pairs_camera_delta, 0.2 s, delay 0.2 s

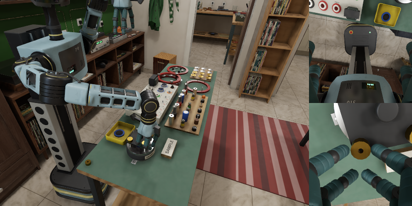R -27 178 766, -3 83 56, 57 -44 69, 26, tips 18 -21 131, 19 21 131, -19 9 127, -19 -11 128. L -135 -337 800, -3 83 56, -19 55 -82, 112, tips 19 66 131, 19 -66 131, -19 -66 131, -19 66 131. Base. Camera 680, 3 -83 -56

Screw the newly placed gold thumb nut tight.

R: position x=+2 y=-11 z=+17 rotation rx=+1.6 ry=-52.9 rz=-35.5 grip=-6 thumb thumb_x=+0 thumb_y=+3 thumb_z=+0 index index_x=+0 index_y=-4 index_z=+0 middle middle_x=+0 middle_y=+6 middle_z=+3 ring ring_x=+0 ring_y=-5 ring_z=+3 | L: position x=+0 y=+0 z=+0 | base forward=+0 left=+0 turn_left=+0.0
